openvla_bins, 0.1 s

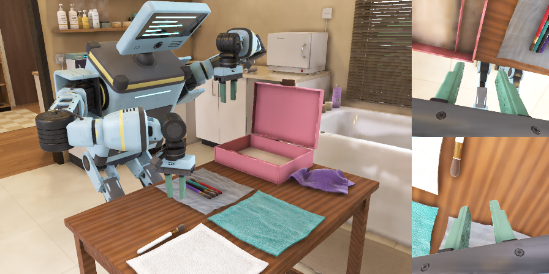R -88 169 1031, 2 95 31, -96 -7 28, 27. L 87 -150 1336, 2 95 32, -72 23 -65, 44. Base. Camera 1287, -3 -95 -31

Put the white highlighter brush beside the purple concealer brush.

124 135 116 129 139 132 64 128 128 128 128 128 128 102 128 128 128
